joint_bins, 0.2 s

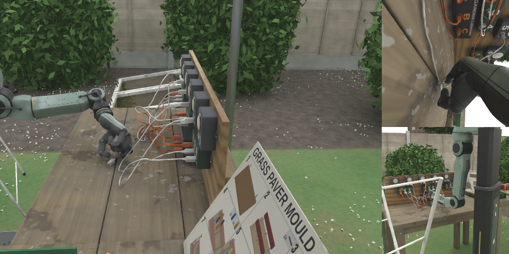R joints 20 1 93 -61 -80 17, 394 -340 24, -60 -51 -62, 62 -78 4, 7, tips 23 37 127, 24 75 129, 8 52 88, -13 48 78. Torso joints 659. Base. Camera -85 -1376 613, 58 72 -38, 79 -62 3

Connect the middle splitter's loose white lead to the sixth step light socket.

128 127 121 125 133 134 20 129 128 128 129 129 128 129 128 128 128 127 128 128 128 128 128
